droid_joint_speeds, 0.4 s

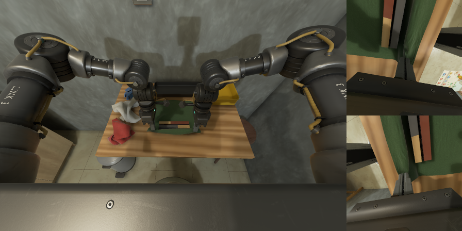R joints 97 18 -111 113 -65 11 95, 408 -112 76, -22 7 -97, 98 -1 -22, 2. L joints 95 17 -109 107 -68 13 89, 422 104 67, -24 -6 -97, -97 1 24, 2. Torso joints 716. Base. Head 0 55. Camera 122 0 600, 57 0 -82, 0 -100 0

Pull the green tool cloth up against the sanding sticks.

[0.01, -0.02, -0.06, -0.43, 0.01, 0.42, -0.37, 0.98, -0.02, -0.06, -0.06, -0.48, -0.02, 0.42, -0.39, 0.95, 0.006, 0.000, 0.000, 0.000, 0.00, 0.00]
